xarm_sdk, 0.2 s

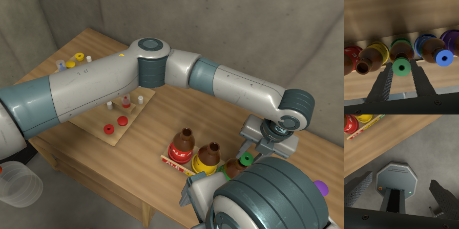R 442 -5 389, 0 0 -100, 0 -100 0, 128. L 709 143 213, 0 0 -100, 63 -78 0, 39. Base. Camera 334 -5 848, 28 48 -83, 92 -37 10
right.set_servo_cartesian([442.2, -4.8, 389.3, 179.9, 0.1, 0.0])
right.set_gripper_position(850)
left.set_servo_cartesian([708.5, 143.4, 212.6, -179.8, 0.0, 39.0])
left.set_gripper_position(256)
base.move(0.0, 0.0, 0.0)

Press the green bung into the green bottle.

right.set_servo_cartesian([442.3, -4.9, 389.3, 179.9, 0.2, 0.0])
left.set_servo_cartesian([708.5, 143.8, 205.4, -179.8, 0.0, 39.0])
left.set_gripper_position(191)
base.move(-0.2, 0.0, 0.0)
